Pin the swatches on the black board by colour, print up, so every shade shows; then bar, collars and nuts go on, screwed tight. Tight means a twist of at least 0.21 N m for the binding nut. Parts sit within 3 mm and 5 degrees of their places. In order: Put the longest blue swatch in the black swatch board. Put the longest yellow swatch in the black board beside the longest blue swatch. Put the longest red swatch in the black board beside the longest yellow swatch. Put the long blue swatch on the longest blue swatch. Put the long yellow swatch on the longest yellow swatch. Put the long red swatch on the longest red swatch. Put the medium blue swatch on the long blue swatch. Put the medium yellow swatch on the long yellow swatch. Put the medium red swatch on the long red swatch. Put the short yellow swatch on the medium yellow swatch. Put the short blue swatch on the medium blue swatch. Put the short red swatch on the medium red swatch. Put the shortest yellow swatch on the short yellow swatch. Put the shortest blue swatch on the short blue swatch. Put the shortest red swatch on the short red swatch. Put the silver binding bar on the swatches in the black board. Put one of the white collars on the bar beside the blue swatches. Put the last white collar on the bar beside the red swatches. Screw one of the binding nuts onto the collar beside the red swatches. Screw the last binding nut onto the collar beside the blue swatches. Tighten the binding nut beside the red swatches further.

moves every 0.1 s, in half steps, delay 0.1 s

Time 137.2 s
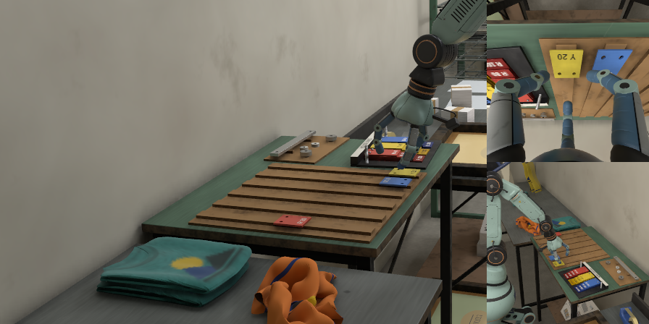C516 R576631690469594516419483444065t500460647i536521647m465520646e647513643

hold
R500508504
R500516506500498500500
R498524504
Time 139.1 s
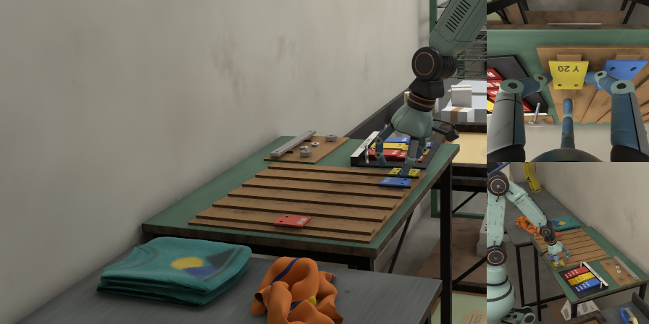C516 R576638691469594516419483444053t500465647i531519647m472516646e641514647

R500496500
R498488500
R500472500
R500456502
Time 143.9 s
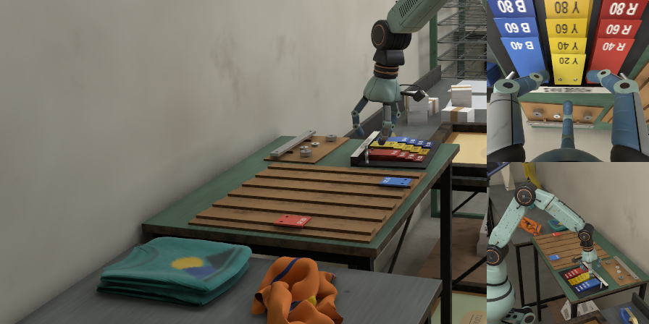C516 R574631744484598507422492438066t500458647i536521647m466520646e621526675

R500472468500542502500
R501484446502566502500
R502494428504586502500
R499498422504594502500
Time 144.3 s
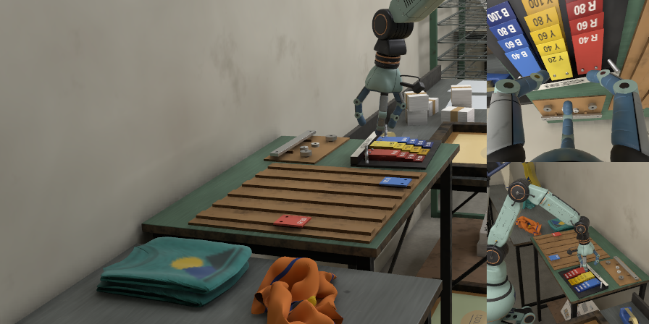C516 R574624737485598513407491465066t500459647i536521647m465520647e625521666

R500500424504596502500
R500500426504596502500
R500500426504594502500
R500500424504598500500
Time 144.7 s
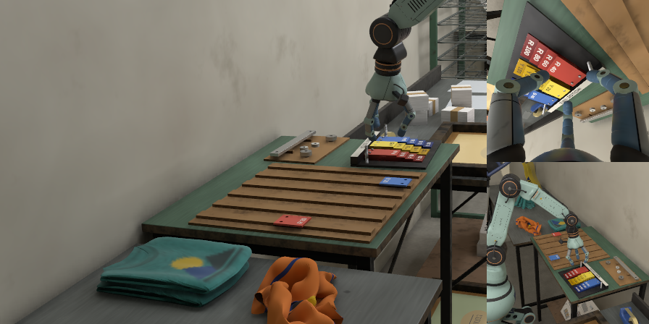C516 R574624720497597523407489535066t500459647i536521647m465520647e630517656

R497500420504606498500
R497500418504608498500
R499500418504610496500
R499500416504612494500
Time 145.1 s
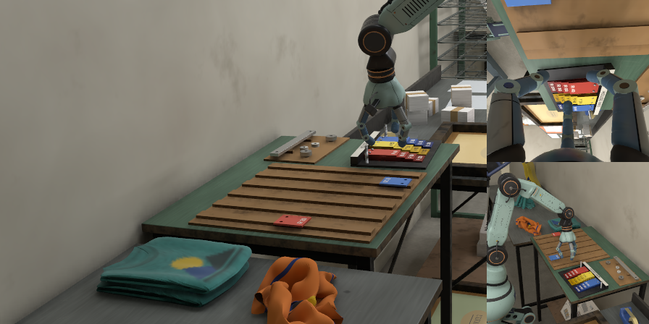C516 R575624703515596522457486589066t500459647i536521647m465520647e629517654

R499502416502610494500
R499504418500610494500
R499506420500606496500
R502512428498596496500
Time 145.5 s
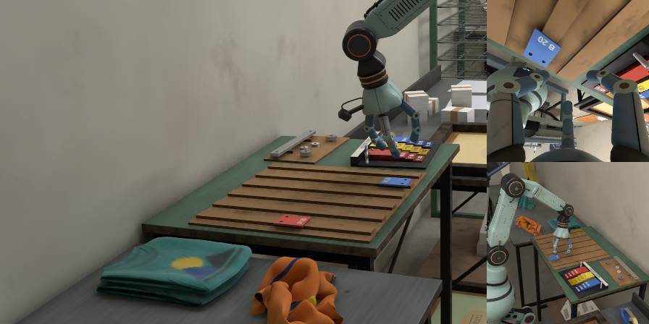C516 R575624684531595505536484592066t500459647i536521647m465520647e625519655

R501524446496572496500
R500530464496550496500
R499528484498524498500
R500520496498508500500
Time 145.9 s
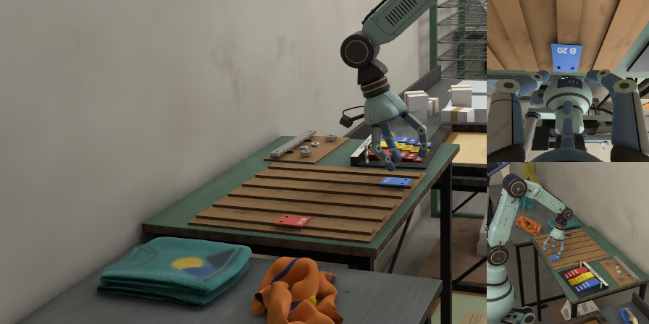C516 R575629671531594486579482558066t500459647i536521647m465520647e622520655

R500512498
hold
hold
hold
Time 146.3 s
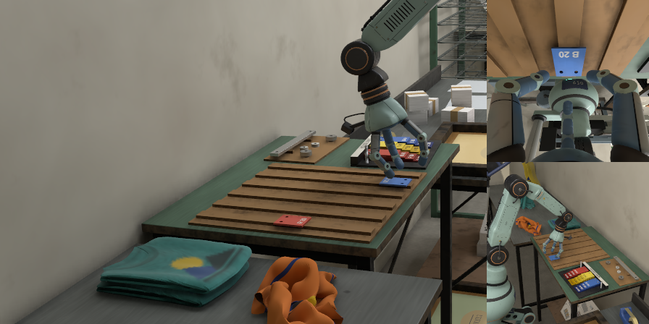C516 R575632670531594484581483556066t500459647i536521647m465520647e621520656

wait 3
R498508502502498502500
R498516504
R500524504
R500528502
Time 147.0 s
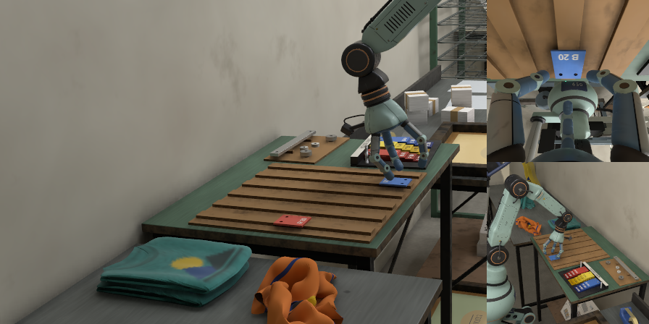C516 R575633671530594485581483556066t500459647i536521647m465520647e620521656

R500524500
R500516500
R500508500
hold
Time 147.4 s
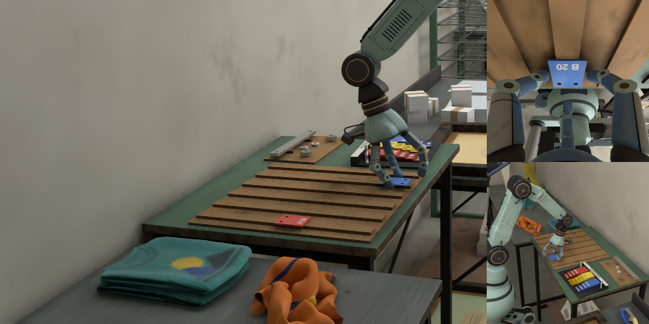C516 R575638671530594485581483556066t500459647i536521647m465520647e617522657

hold
Rt500505500i496497500m505497500
hold
Rt500505500i495497500m505497500
Rt500505500i495497500m504498500
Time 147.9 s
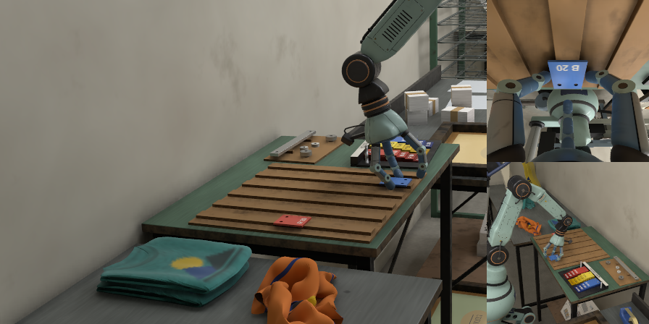C516 R575638671530594485581483556059t500463647i533519647m468518647e617522657

Rt500503499i496497499m504498499
Rt500504499i495496498m505497498
Rt500506499i493494498m506497498
R500498500
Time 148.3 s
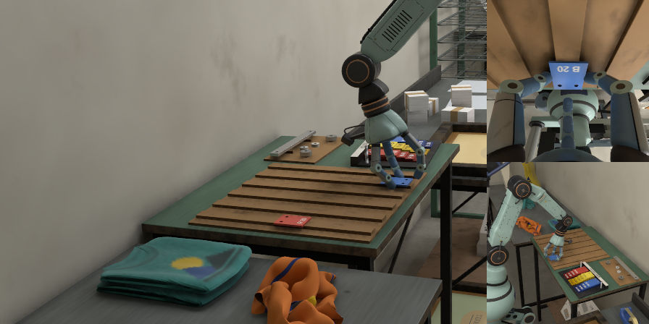C516 R575639671530594485581483556052t500464647i530519647m473516646e617522657

R500490500t500506499i495494499
R500476500
R500458500
R500446508500492500500
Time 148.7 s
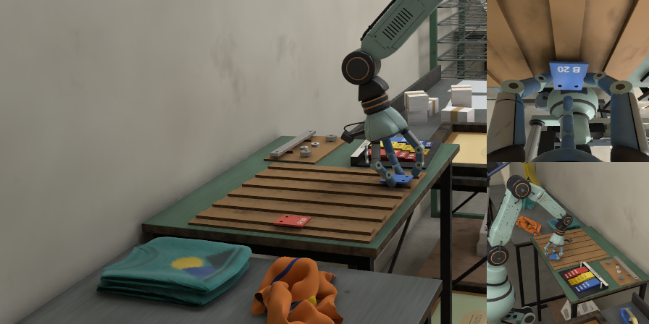C516 R575636671530594485581483556049t500465647i530519647m477514645e619521657

R501446518500480500500
R500458540500456502500i496492498
R504476568502426504500
R505490588502406504500
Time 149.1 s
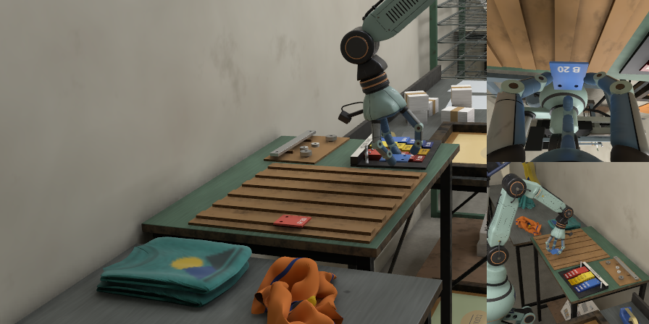C516 R575625676531595491570484570048t500465647i530519647m477514645e624519655

R506498596500394504500
R508502600500390506500
R508502602500390506500
R508500602498390506500
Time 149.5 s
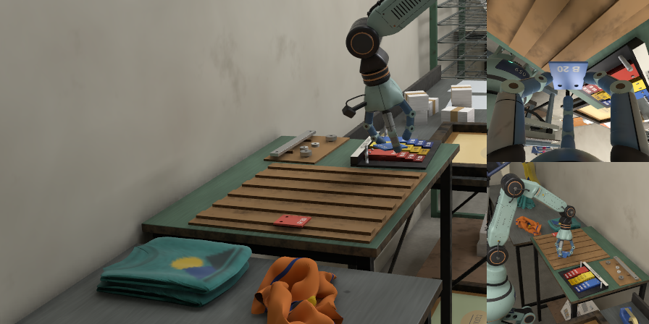C516 R576624697524596514502485599049t500465647i531519647m477514645e627518655

R510502598498394504500
R509500594498398506500
R507500586498406504500
R507500582498414502500
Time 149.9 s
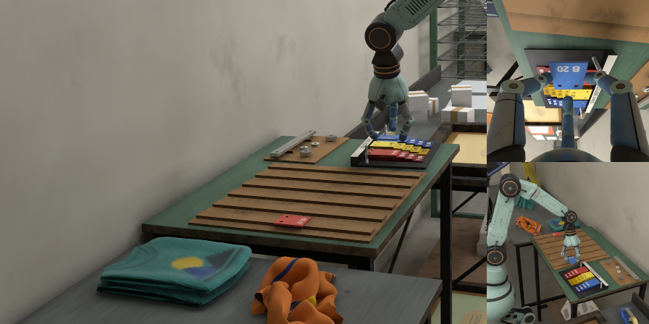C516 R578624719504597524431486571049t500465647i531519647m477514645e630517655

R507502584496414502500
R507502582496414502500
R505502584498414502500
R505506590498408500500
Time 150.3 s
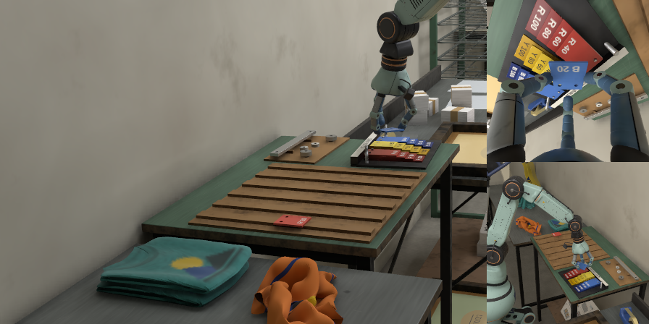C516 R579624737489598518402486514049t500465647i531519647m477514645e627520663

R505512590496404498500
R504524574498422498500
R503534552500444500500
R503532526500470500500
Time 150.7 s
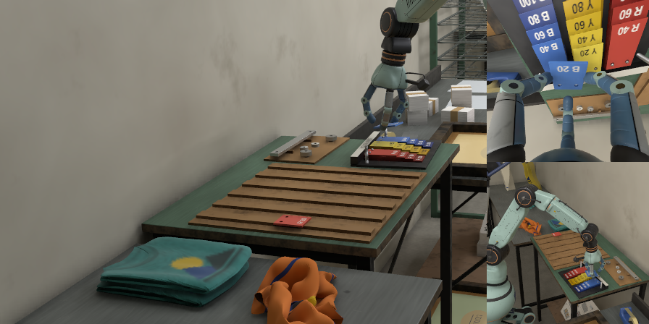C516 R580627755482598505414486451049t500465647i531519647m477514645e623528680

R501524510500490500500
R500514502
R500504500502500500500
hold
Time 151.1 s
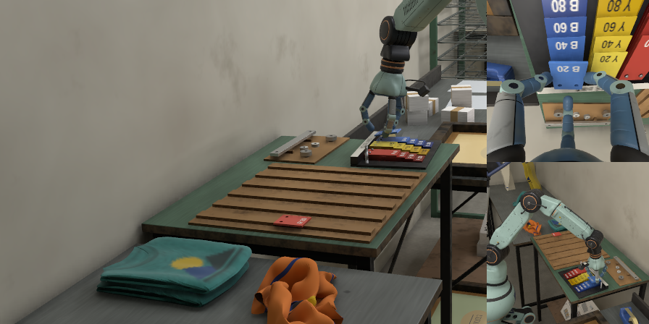C516 R580632759481598502421486440049t500465647i531519647m477514645e621532686

hold
hold
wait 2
R502504498
R502506498
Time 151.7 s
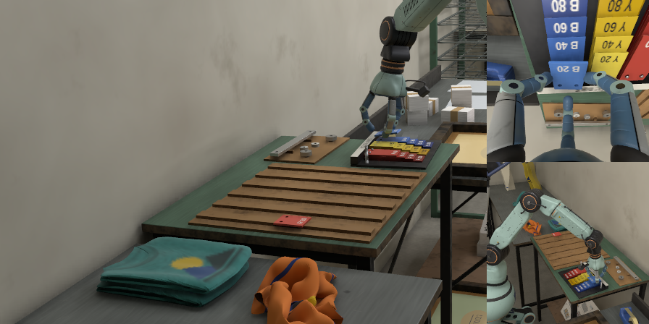C516 R580632759481598503421487440049t500465647i531519647m477514645e621531686

R502508498
R500510498
R500510500
R500506500500498498500
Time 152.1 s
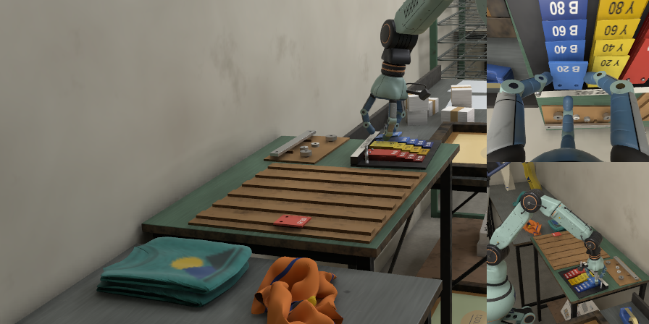C516 R580634758481598503421487440049t500465647i531519647m477514645e621532686

hold
R500500500500500500500
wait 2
Rt500503499i498496499
R498500500t500499500i499500500
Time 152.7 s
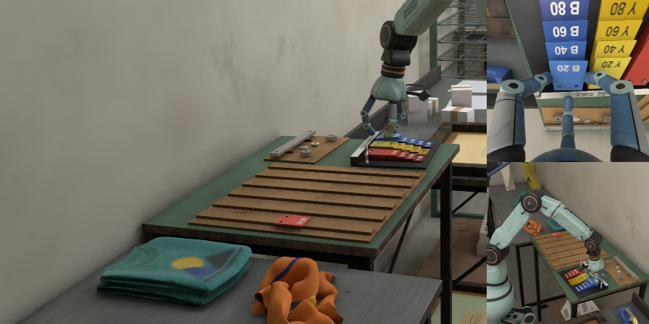C516 R580635758482598503422487439049t500465647i531519647m477514645e621532686

Rt500498500i502501500m498501500
R500498500t500496500i504502500m496502500
R500496500t500494500i506503500m490506501
R500494500i506503500m490505501
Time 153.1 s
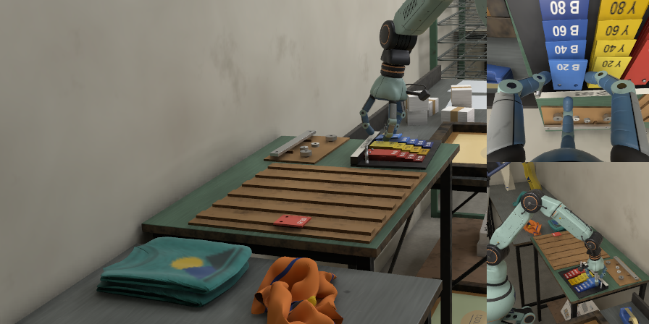C516 R580635758482598502422487439055t500461647i533520647m475515645e621532686

R500490500t500499499i506502499m492504501
R500484500t500501500i503501500
R500468500t500501500i499499500
R498456494i497499500
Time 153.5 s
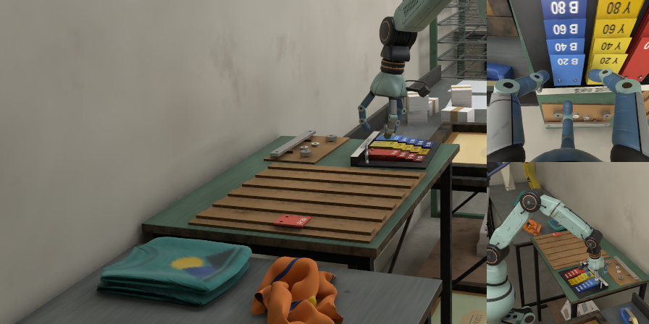C516 R580631758482598503422487439067t500459647i538522647m466520646e621531686

R487462477
R475474455500502502500i498499500
R460486426502502502500
R448494405502502502500
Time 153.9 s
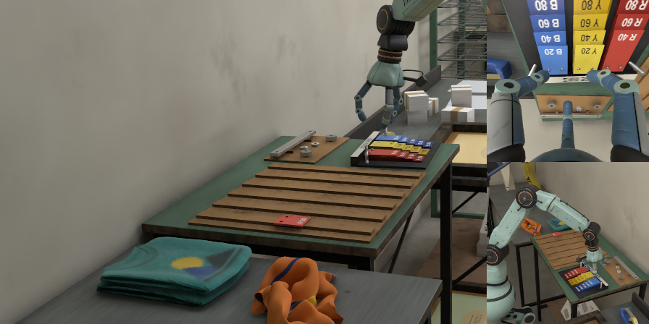C516 R576624751481598503421487440065t500459647i535521647m465520646e622527680

R442498391502502504500
R439500387502502504500
R441500387502502504500
R441500387502502504500
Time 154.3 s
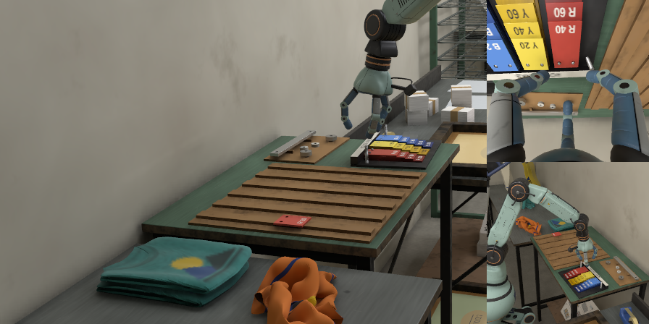C516 R563624727479598506420487441065t500459647i535520647m465520646e624522666

R439500387
R439500387500500504500
R439500389502502504500
R439498387502502504500
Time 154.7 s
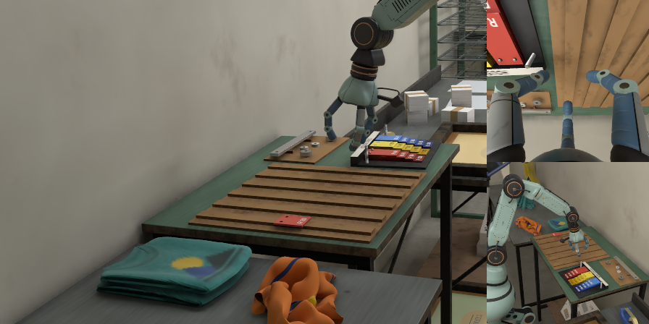C516 R550624703477597509420486442065t500459647i535520647m465520646e626519657

R439498389500502504500
R439500389500502504500
R439500389502502504500
R439500387502502504500
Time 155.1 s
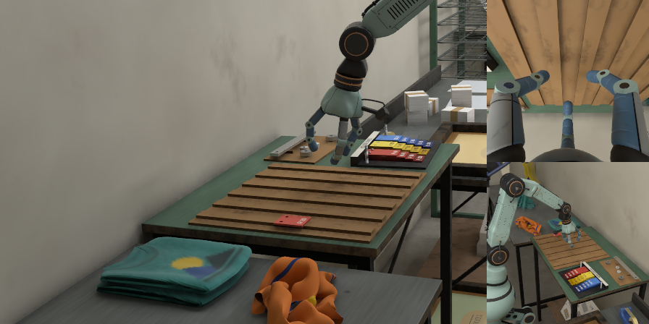C516 R536624678475596511419485443065t500459647i535520647m465520646e625519653

R439502387500502504500
R439500389500502504500
R437500387502500504500
R439502389502500504500
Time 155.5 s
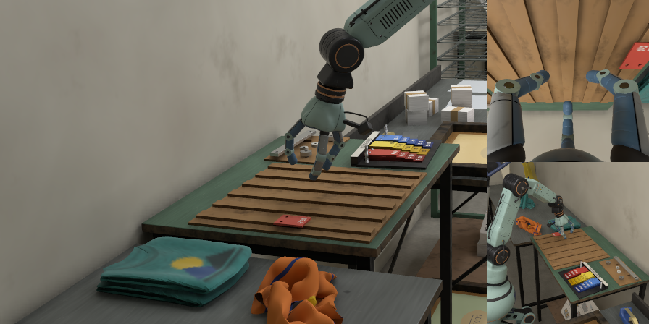C516 R523624653473595514418484444065t500459647i535520647m465520646e617521650

R442506391502502504500
R444510397502502504500
R455520418500502504500
R471530444500500504500
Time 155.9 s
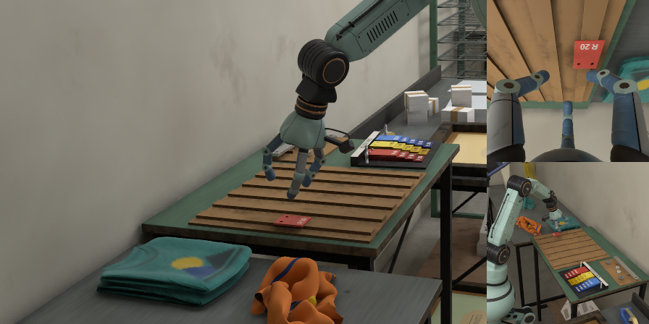C516 R510625630471594516418484445065t500459647i535520647m465520646e605527642

R484530471
R495524490
R500512500
R500506502
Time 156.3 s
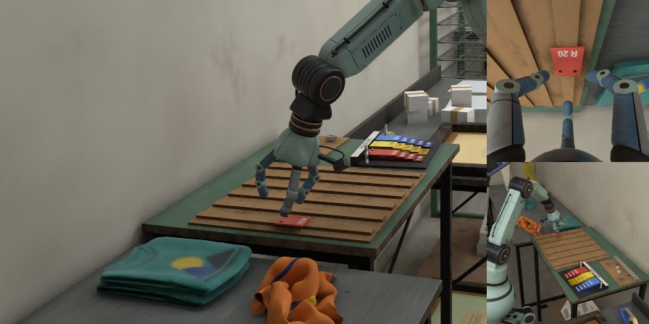C516 R507631624470594516418483445065t500459647i535520647m465520646e599531638

hold
R500500500
hold
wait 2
R502508500
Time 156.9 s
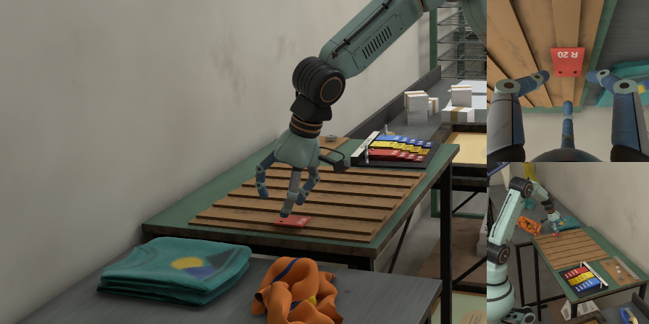C516 R507631624469594516418483445065t500459647i535520647m465520646e599531638

R502518500498498500500
R502524500
R500526500
R500522500
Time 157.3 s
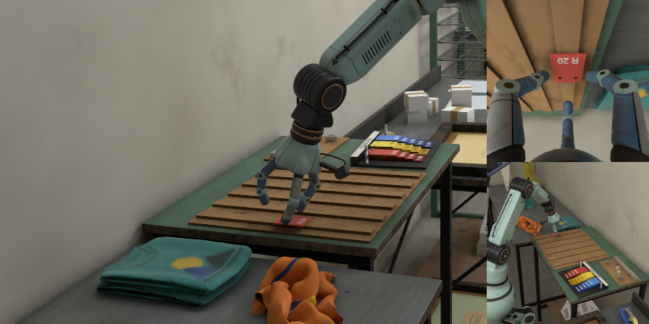C516 R508635624469594515419482444065t500459647i535520647m465520646e598532638

R500518500
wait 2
R500502498
hold
Rt500505500i496497500m504498500
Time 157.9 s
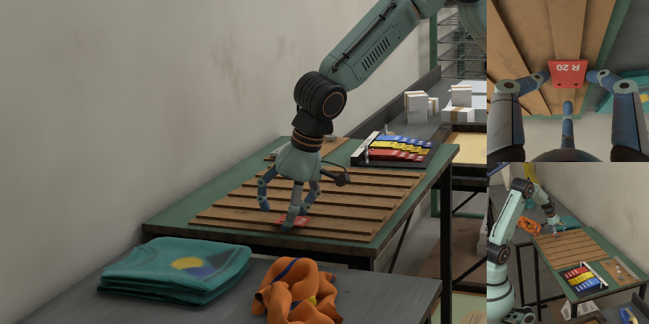C516 R508638624469594515419482444065t500459647i535520647m465520646e596533637

hold
Rt500505500i496497500
Rt500502500i499500500m504498500
Rt500503499i497498499m502499500
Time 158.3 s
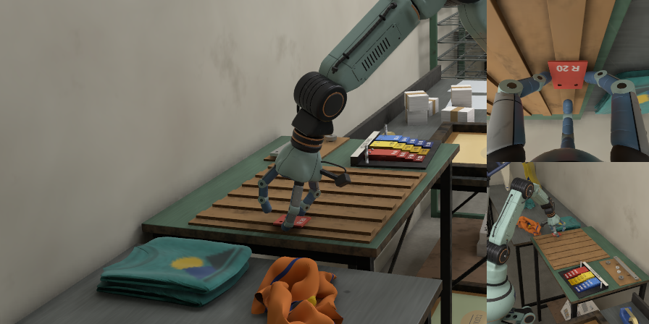C516 R508638624469594515419483444057t500463647i532519647m469518646e596533637

Rt500505499i494496498m504498499
Rm503498499
Rt500505499i494495499m503498499
R500494500
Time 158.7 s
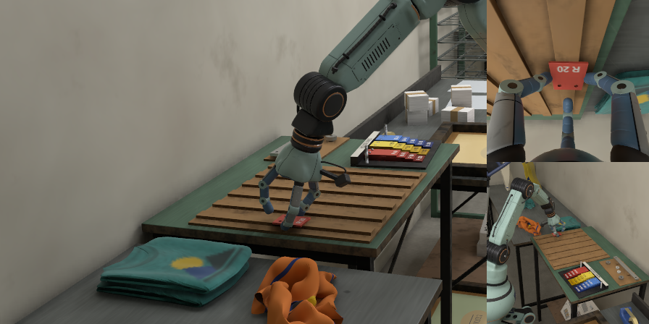C516 R508638624469594515419482444052t500465647i530519646m473516645e596533637

R500484500i496494499
R500466500
R502450504
R509446516
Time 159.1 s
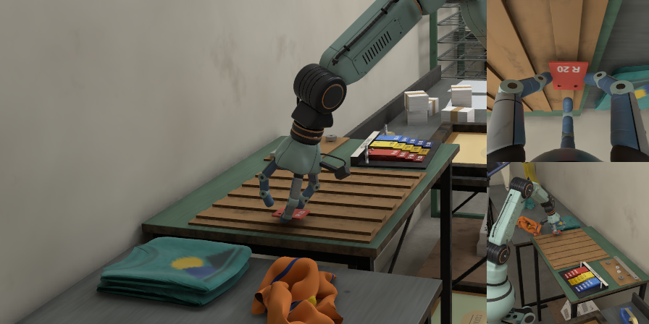C516 R508633624469594515419482444051t500465646i530519646m474515645e598532638

R516452531500498498500
R532468560500498496500
R549486587500498496500
R558496605500498496500
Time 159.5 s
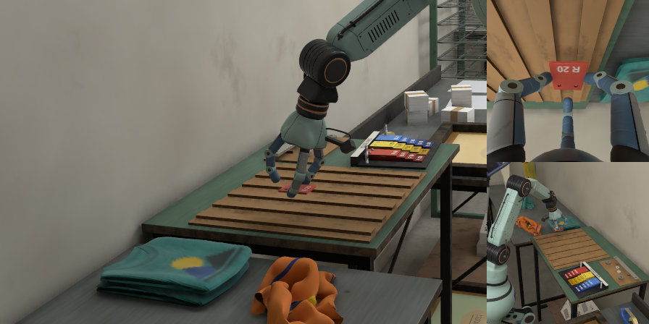C516 R513624634470594515419483443051t500465646i530519646m474515645e605527642

R562498611500498494500
R562500611500498492500
R562500611
R562500611500500494500i497493499
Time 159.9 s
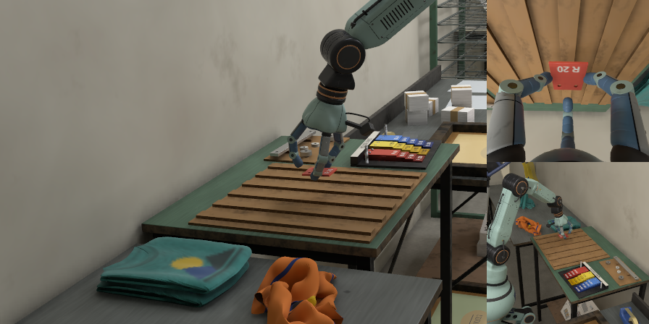C516 R527624658474596513420486442051t500465646i530519646m474515645e617521649

R564500610500498492500
R562500611502498492500
R563500613502498494500
R563500613500498494500
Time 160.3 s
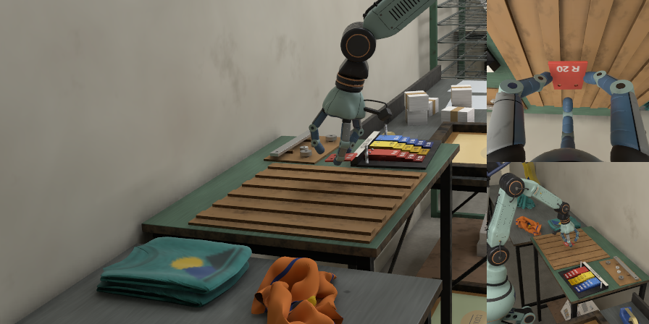C516 R541624683477597512420489441051t500465647i531518647m474515645e625518653

R565500612500498494500
R563500613502498494500
R563502613502500492500
R561506611502500492500
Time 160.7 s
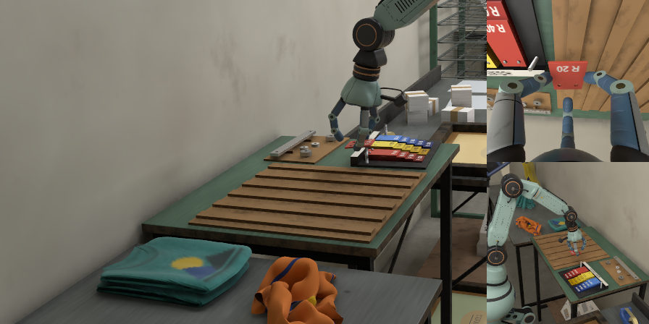C516 R555624707481597511421491439051t500465647i531518647m474515645e628518656

R558510607502498494500
R547522583
R533530558502500496500
R516530531
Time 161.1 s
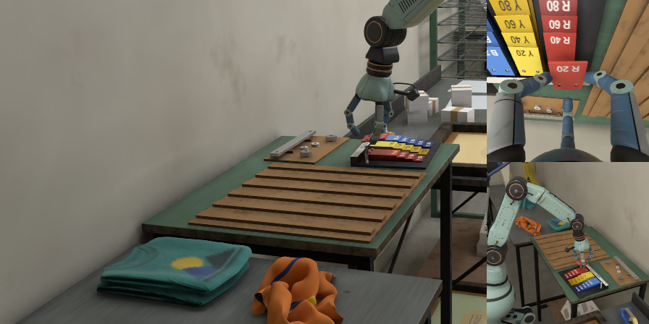C516 R567627728484598511421494439051t500465647i531518647m474515645e625520663

R505524512502500498500
R500514502
hold
R500502498
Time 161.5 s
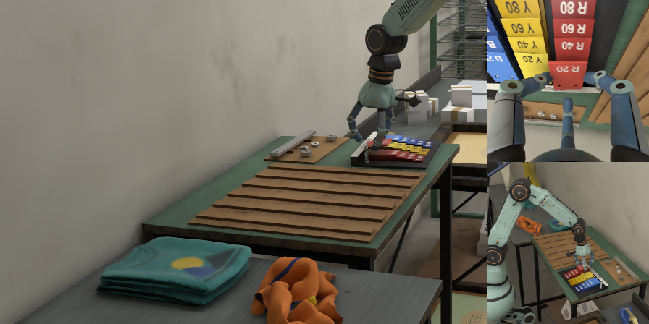C516 R568632730485598512421495438051t500465647i531518647m474515645e623522667

hold
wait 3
R500502500
R498506498
R498510494498500500500
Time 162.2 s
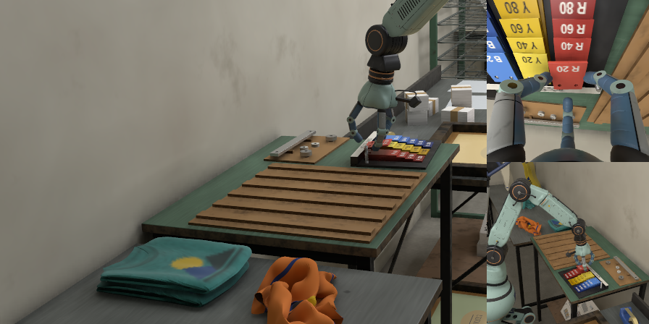C516 R568632730485598512421495438051t500465647i531518647m474515645e623522667

R498510496
R500510498
R500508500
R500504500
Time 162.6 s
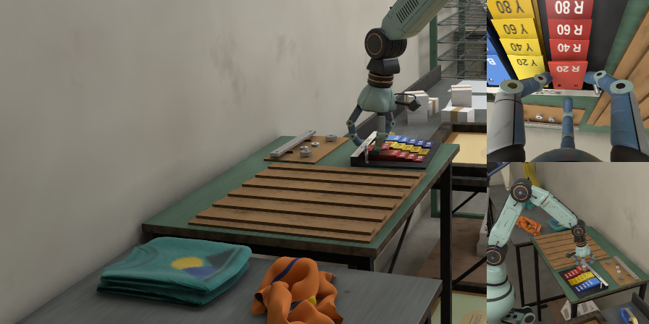C516 R568634730485598511421495438051t500465647i531518647m474515645e622523667

R500502500
hold
hold
Rt500503499i496496499
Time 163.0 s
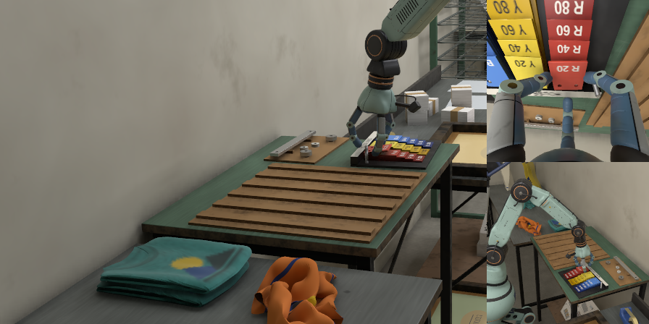C516 R568635729485598511421495438051t500465647i531518647m474515645e622523668

R498500500t500501500i499499500
Rt500499500i501501500m499501500
R498498502t500497500i503502500m497502500
R500496502t500495500i504502500m495503500
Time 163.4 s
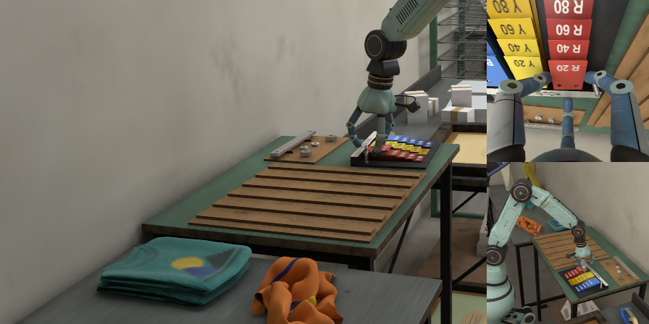C516 R568635729485598511421495438052t500464647i531518647m474515645e621523668

R500494500
R500492500t500496500
R500488500t500499500m497502501
R500474500m497502501
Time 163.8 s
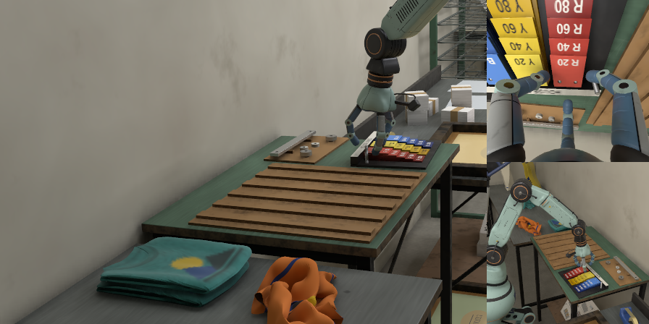C516 R568634730485598511421495438062t500459647i535520647m469518645e622523667

R498464502500500498500m497502501
R494466506496502494500
R487474511491506490500m498501501
R479486517487508485500
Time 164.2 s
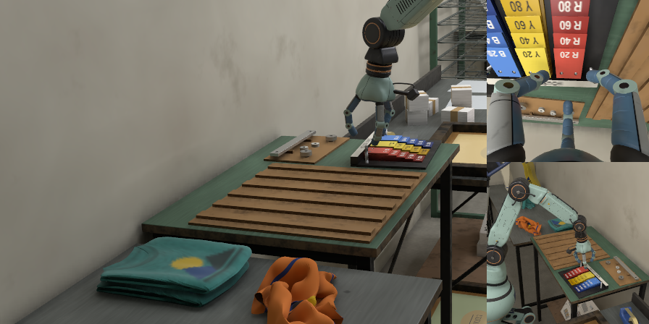C516 R567627730487599510421496439065t500459647i535521647m466520646e623522666

R475496521485510481500
R479500517489508485500
R486502509494504492500
hold
